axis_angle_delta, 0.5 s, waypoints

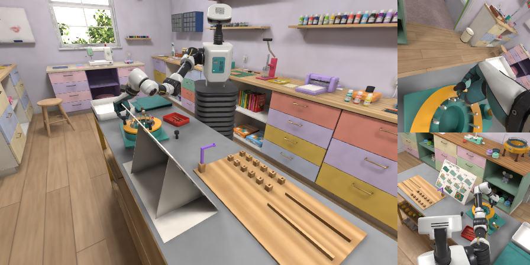R 548 -557 118, 3 1 -100, -32 -95 -2, 10, tips 15 30 124, 15 65 125, 6 45 63, -11 42 56, -22 42 51. Base. Camera 1486 -239 504, -89 7 -46, 7 100 1

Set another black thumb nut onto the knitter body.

position: -0.2 0.0 0.3; rotation: -0.01 0.06 -1.00 5.0; gripper: 0.0; thumb: 0.1 1.1 -0.3; index: 0.2 -1.1 -0.3; middle: 0.0 -0.1 0.1; ring: 0.0 0.0 0.0; little: 0.0 0.0 0.0
base: -0.1 0.0 0.0
